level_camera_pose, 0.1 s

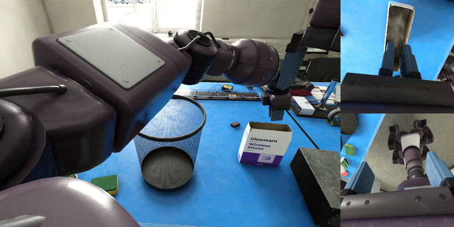R 203 109 208, 0 100 0, 67 0 -74, 94. L 384 391 555, 23 97 -3, -15 1 -99, 14. Camera 636, 0 57 82, 100 0 0
R551527302500600500567500426094 L596598389523597497485501401014

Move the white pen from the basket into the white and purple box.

R550527302500600500567500426094 L596586389523597497485501401014
